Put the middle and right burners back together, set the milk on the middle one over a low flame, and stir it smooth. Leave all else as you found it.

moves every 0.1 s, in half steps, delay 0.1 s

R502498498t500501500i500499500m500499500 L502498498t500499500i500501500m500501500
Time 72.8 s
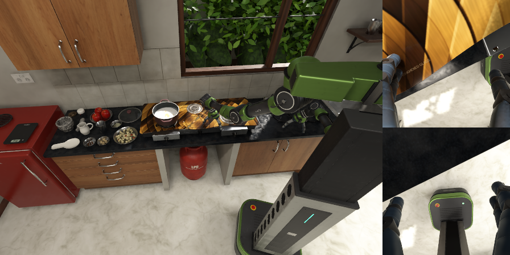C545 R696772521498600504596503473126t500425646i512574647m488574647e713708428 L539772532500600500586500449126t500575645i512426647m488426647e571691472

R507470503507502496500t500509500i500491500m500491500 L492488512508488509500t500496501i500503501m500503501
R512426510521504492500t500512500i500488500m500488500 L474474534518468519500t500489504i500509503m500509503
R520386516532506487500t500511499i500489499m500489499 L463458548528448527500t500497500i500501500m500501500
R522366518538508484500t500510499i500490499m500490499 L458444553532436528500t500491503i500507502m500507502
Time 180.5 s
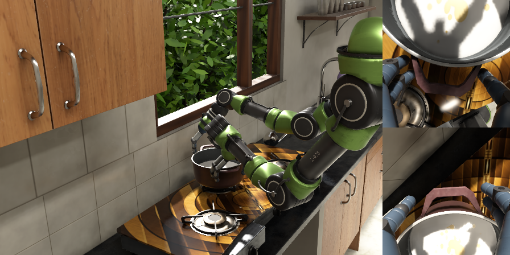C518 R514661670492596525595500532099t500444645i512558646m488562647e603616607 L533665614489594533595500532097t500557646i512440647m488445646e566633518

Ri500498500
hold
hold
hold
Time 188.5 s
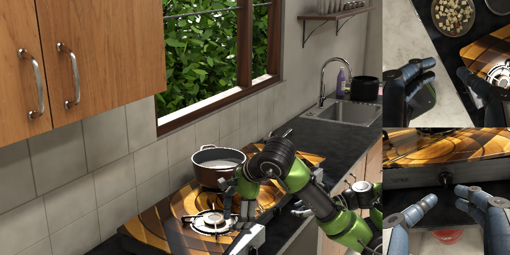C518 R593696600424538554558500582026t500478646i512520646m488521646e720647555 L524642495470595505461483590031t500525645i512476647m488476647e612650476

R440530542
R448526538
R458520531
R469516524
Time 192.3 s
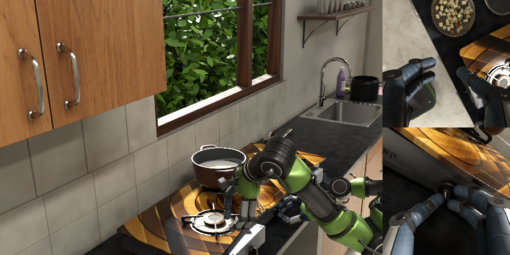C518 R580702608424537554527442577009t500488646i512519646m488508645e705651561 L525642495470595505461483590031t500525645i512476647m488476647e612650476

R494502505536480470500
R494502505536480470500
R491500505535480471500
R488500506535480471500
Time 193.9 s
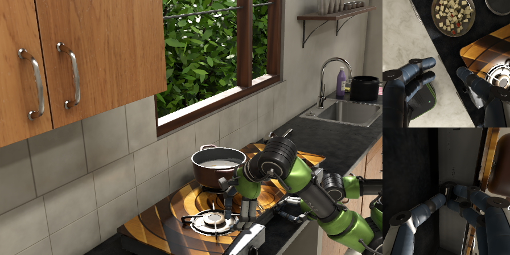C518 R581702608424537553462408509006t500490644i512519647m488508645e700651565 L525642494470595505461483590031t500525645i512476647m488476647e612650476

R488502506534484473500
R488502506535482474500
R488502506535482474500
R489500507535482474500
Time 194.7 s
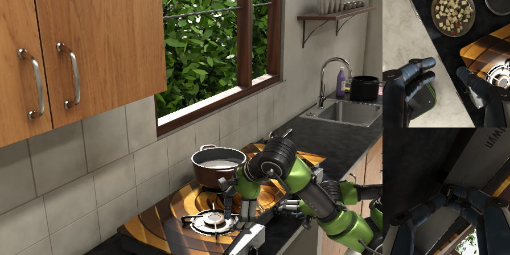C518 R581702608425538554439430464005t500491643i512518647m488508646e696652566 L525642494470595505461483590031t500525645i512476647m488476647e612650476

R488500506538480474500
R488500506538480474500
R488500506539480472500
R488500506539480472500
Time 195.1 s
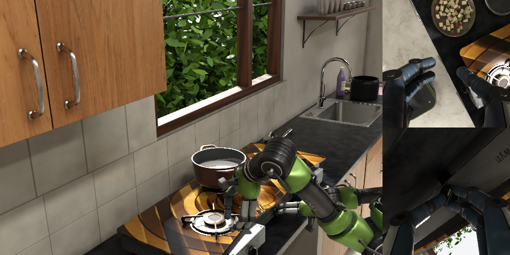C518 R581702608425538554434448445005t500491643i512518647m488508646e695652566 L525642494470595505461483590031t500525645i512476647m488476647e612650476

R488500506539480472500
R488500506539480472500
R488500506539478472500t500501501m500498499
R488500506539478472500
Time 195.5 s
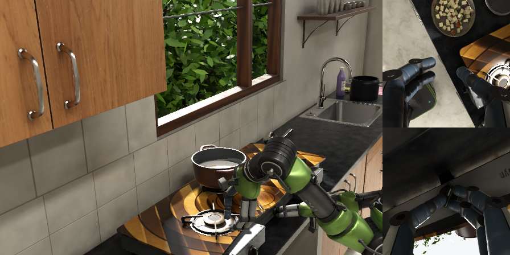C518 R581702608425538554435469431005t500491643i512518647m488509646e694652566 L525642494470595505461483590031t500525645i512476647m488476647e612650476

R488500506539478472500
R487502507542478472500
R487502507542480472500
R486500505539480472500
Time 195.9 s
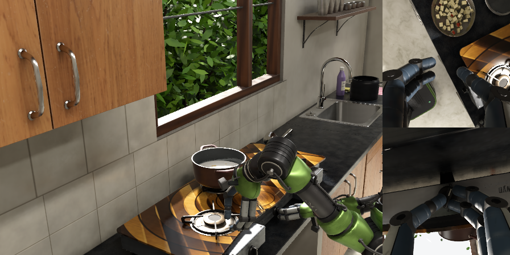C518 R581702608425538554442499419006t500490644i512517647m488509645e693652566 L525642494470595505461483590031t500525645i512476647m488476647e612650476

R489500504528486481500t500505499i500497499m500498500
R492500504516492489500t500507497m500500501
Rt500509496
Rt500510495i500496499
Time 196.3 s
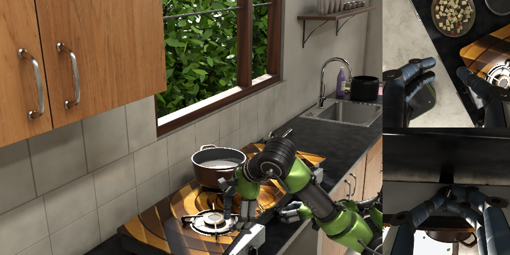C518 R580702608425538554447513416006t500489645i512517646m488507644e693652566 L525642494470595505461483590031t500525645i512476647m488476647e612650476

hold
R492500504t500511495i500494499m500499501
Rt500506498i500497499
Rt500500501i500500501m500500501
Rt500498500i500502500m500502500
Rt500498499i500503500m500504500
Rt500497499i500504500m500505500
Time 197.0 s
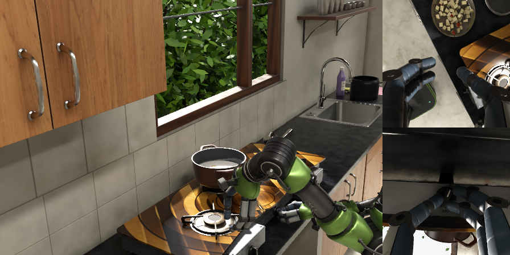C518 R580703608425538554447514416009t500487645i512519646m488507643e693652566 L525642494470595505461483590031t500525645i512476647m488476647e612650476

Rt500491500i500507500m500512502
Rt500489501m500515503
Rt500489502i500502501m500518505
Rt500496501i500497500m500518505
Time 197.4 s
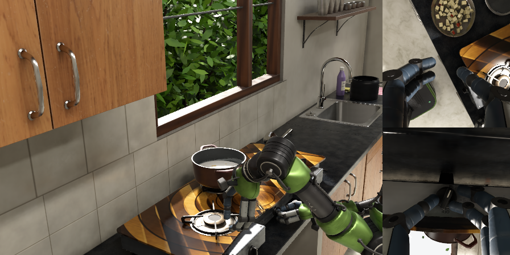C518 R580703609425538554447514416023t500479645i512525646m488512642e692652566 L524642495470595505461483590031t500525645i512476647m488476647e612650476

Rt500500501i500496500m500509503
Rt500502500m500499500
Rm500495500
hold
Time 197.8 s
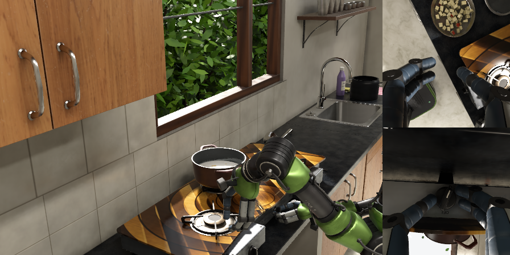C518 R579703609425538554447514416028t500477646i512521646m488524647e692652566 L524642495470595505461483590031t500525645i512476647m488476647e612650476

hold
hold
hold
R519488489
R549472467
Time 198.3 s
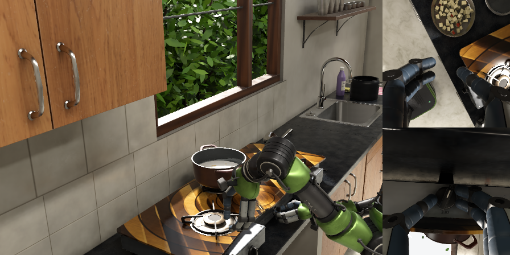C518 R580702609425538554447514416026t500478645i512521646m488521647e692652566 L524642495470595505461483590031t500525645i512476647m488476647e612650476

R564446456497504508500t500505500i500496500m500494499
R555420462492508519500
R530394481486516535500t500505500i500496500m500494500
R502376501482520546500t500505500i500496500m500495500
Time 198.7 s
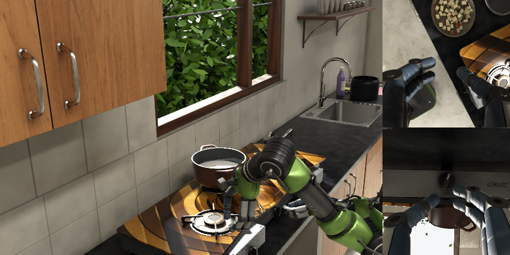C518 R588694603424535555444509417018t500482645i512518646m488517646e701651567 L525642494470595505461483590031t500525645i512476647m488476647e612650476

R485364513475524554500t500504500i500496500
R480358522474526559500t500503500i500496500
R484356523473528560500t500505498i500496499m500495499
R492356527472528562500t500501500i500498500m500499500
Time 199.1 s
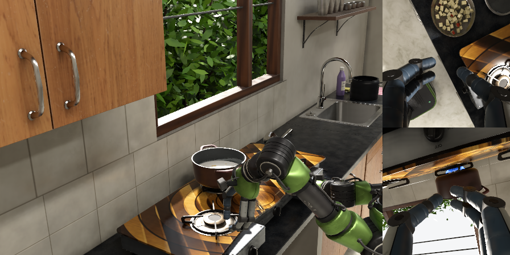C518 R585669606424518562435477428008t500487645i512513646m488512646e702651567 L524642495470595505461483590031t500525645i512476647m488476647e612650476

R501358528469528562500
R508362529468528561500
R514370531466528563500
R518376532465528561500
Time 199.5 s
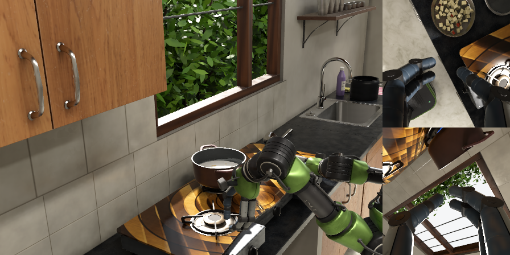C518 R585649610430507571437447443008t500487645i512512646m488511646e699651567 L524642495470595505461483590031t500525645i512476647m488476647e612650476

R524386531463526560500
R528394532463524560500
R531404532460524560500 L521504519500506500500
R530416533459522559500 L552514553500518500500
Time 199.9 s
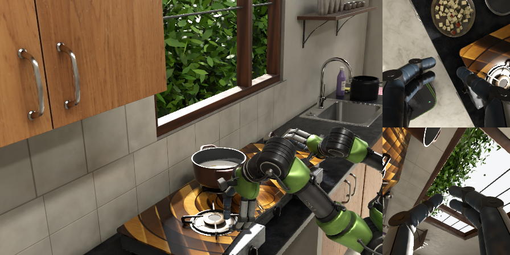C518 R589631615439501579454419465008t500487645i512512646m488511646e693652566 L524642495470595505461483590031t500525645i512476647m488476647e612650476

R527428534456522557500 L582524584500530500500
R521444534453520554500 L600528603498538499500
R513460535449520552500 L606530611498542499500
R505476536446518549500 L608530612498542499500
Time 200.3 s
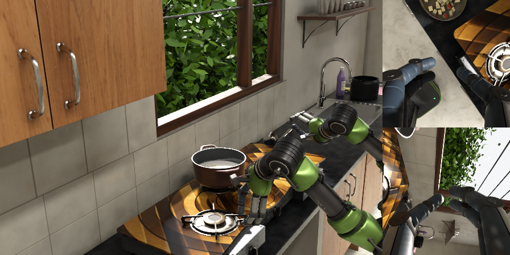C518 R592620621449504586479402493008t500487645i512512646m488511646e687652566 L536646508471595509476484596031t500525645i512476647m488476647e620651477

R494496541444516545500 L606532611500542500500
R483514545441514543500 L606532611501542498500
R473534548438514538500 L606532611501542498500
R467552553434514532500 L608532612501542498500
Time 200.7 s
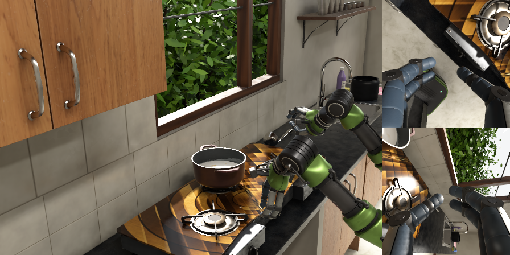C518 R591620628454520587505403525008t500487645i512512646m488511646e680651569 L553651526474596514498485599031t500525645i512476647m488476647e631652475

R463566555431514527500 L608532612501542498500
R463576557430514524500 L608532612500542497500
R467584558428514520500 L607532614500542497500
R472588559430514519500 L607534614500542497500
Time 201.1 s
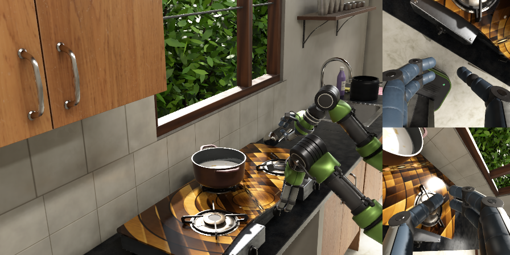C518 R585631636456545578522421557008t500487645i512512646m488512646e672649575 L570657544479596519521486597031t500525645i512476647m488476647e635651471

R480588558428514517500 L607532614501540498500
R487584556428516517500 L608532612501540498500
R494578553428518517500 L608532612501542498500
R501572551428520517500 L607532614501542498500
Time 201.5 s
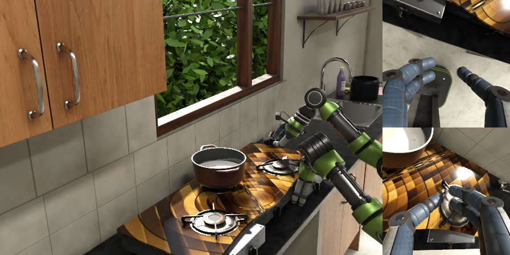C518 R581648647457571556536456582008t500487645i512512646m488512646e668647585 L588663565484596523544486589031t500525645i512476647m488476647e631652473

R505566549430520519500 L608532615500542497500
R512558547430522519500 L608532615500542497500
R517550546431522520500 L607532614500542497500
R522542547431524520500 L607532614502542497500
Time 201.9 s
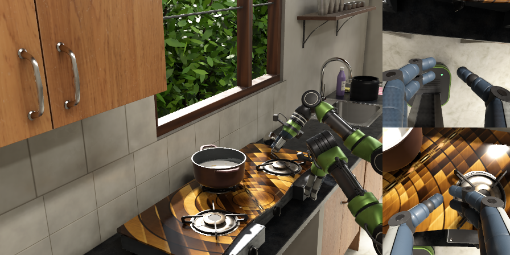C518 R581658653456583534547490587008t500487645i512512646m488512646e668645591 L603668581490596524561487578031t500525645i512476647m488476647e627652479

R526536545433524521500 L607530614502542497500
R527530547433526521500 L607530614501542498500
R525524537444522517500 L589524594500534497500
R516512525 L557514560500522497500
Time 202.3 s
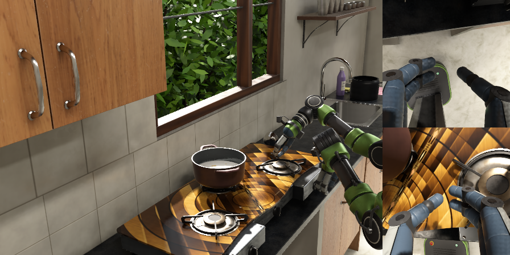C518 R585664661448586505559531575008t500487645i512512646m488512646e670642601 L622673602497597526579487560031t500525645i512476647m488476647e625649496

R508504509484506505500
L509500507
hold
hold
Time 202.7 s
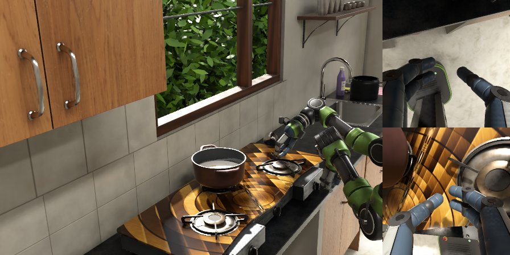C518 R586665662447585500560538571008t500487645i512512646m488512646e670642602 L625674605499597526581486557031t500525645i512476647m488476647e625649499

hold
hold
hold
L498500499
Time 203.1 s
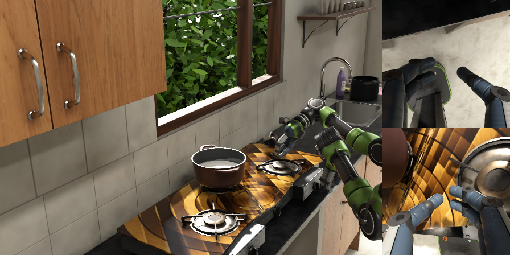C518 R586665663447585500560538571008t500487645i512512646m488512646e670642602 L625674606499597526581486557031t500525645i512476647m488476647e625649500

hold
hold
L501498498
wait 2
B500499500
B501494502
B501488504
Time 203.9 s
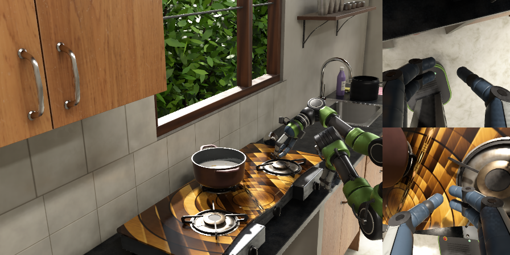C518 R586665662447585500560538571008t500487645i512512646m488512646e670642602 L625674606499597526581486557031t500525645i512476647m488476647e625648500

B502482506
B502476507
B503470509
B504465511
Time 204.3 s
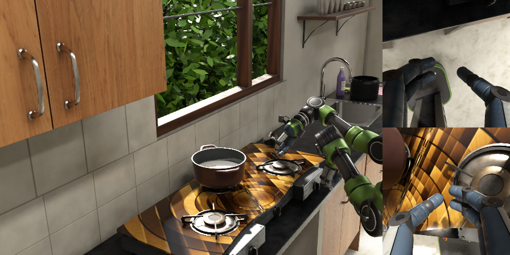C518 R587665667447585499559537572008t500487645i512512646m488512646e672642609 L627674611499597526580485558031t500525645i512476647m488476647e628648506

B505460513
B505455515
B505451516
B506447517
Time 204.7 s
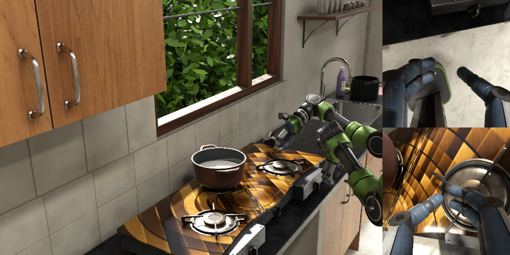C518 R590665681447585497556538574008t500487645i512512646m488512646e678642628 L632674626498597526577485561031t500525645i512476647m488476647e639648523

B507443518
B507440519
B507438520
B508436521
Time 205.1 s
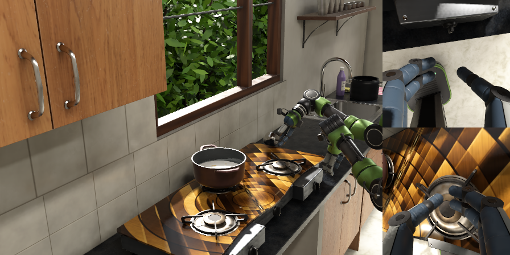C518 R592665696447585494552538577008t500487645i512512646m488512646e682642645 L637674644497597526574485565031t500525645i512476647m488476647e648648538

B508434521
B508433521
B508434521
B508434521
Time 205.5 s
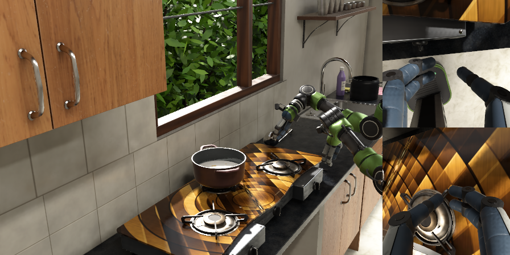C518 R594665715448585491547538580008t500487645i512512646m488512646e687642671 L642674666495597525570486570031t500525645i512476647m488476647e659648562

B508435521
B507437520
B507439520
R501498496 B507441519
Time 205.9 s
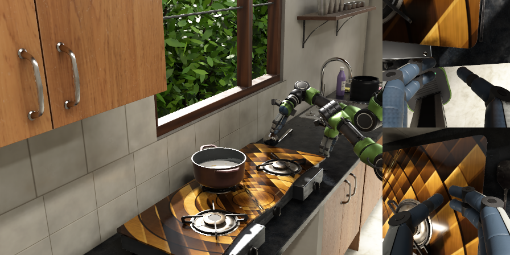C518 R594665735448585487542538583008t500487645i512512646m488512646e690642696 L645674689493597525566486574031t500525645i512476647m488476647e669648586

B507444518
B506448516
B505453515
B504457514
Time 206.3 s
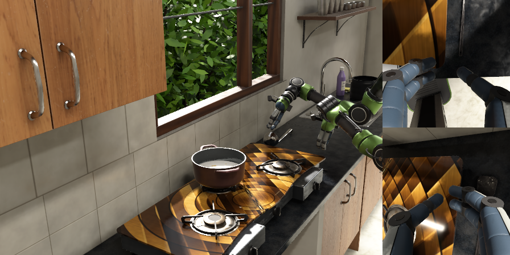C518 R593665754449585484537538585008t500487645i512512646m488512646e692642723 L647675711492597524561486578031t500525645i512476647m488476647e678649612

B504462512
B504467511
B503473509
B502478507
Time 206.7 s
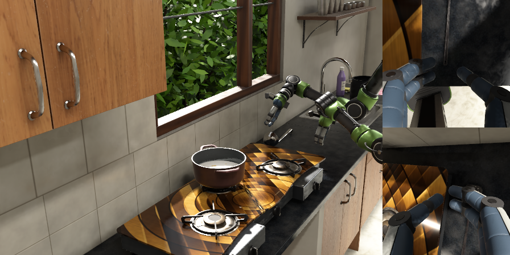C518 R592665765450585482533538586008t500487645i512512646m488512646e692642736 L648674724491597524558486580031t500525645i512476647m488476647e682649625

B502484505
B501491503
hold
hold
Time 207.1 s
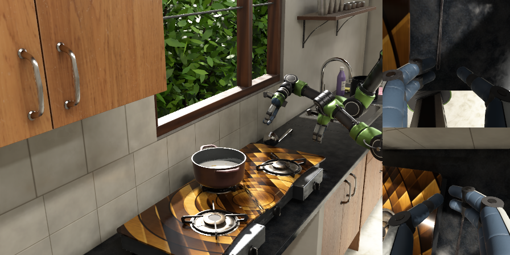C518 R592665769450585482532538587008t500487645i512512646m488512646e692642740 L648675729491597524557486581031t500525645i512476647m488476647e683649629

hold
hold
hold
R502548501 L503528500
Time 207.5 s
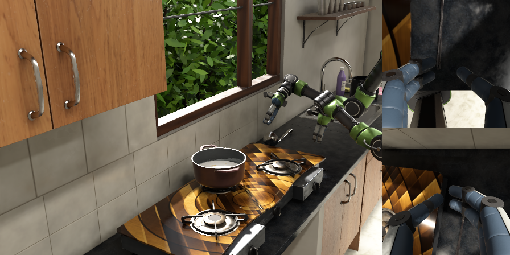C518 R592665768450585482532538587008t500487645i512512646m488512646e692642740 L648674728491597524557485581031t500525645i512476647m488476647e683648629

R501594498 L502558497
R501634496 L501582496
R501638496 L501584496
R502604497 L500562497
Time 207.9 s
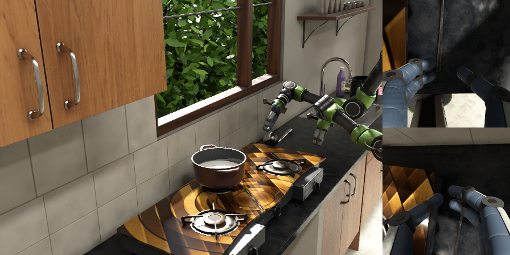C518 R592677769450585482532538587008t500487645i512512646m488512646e692642740 L648682728491597524557486581031t500525645i512476647m488476647e684649627

hold
hold
R502504497
L502500497
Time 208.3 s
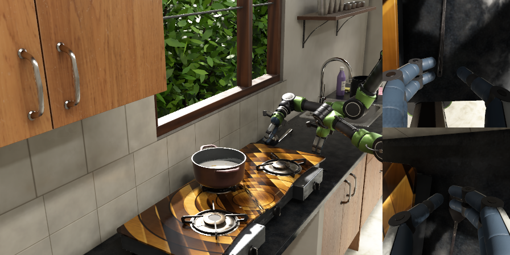C518 R592690769450585482532538587008t500487645i512512646m488512646e693642740 L648689728491597524557486581031t500525645i512476647m488476647e685649626

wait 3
R500498497
L501498496
hold
hold
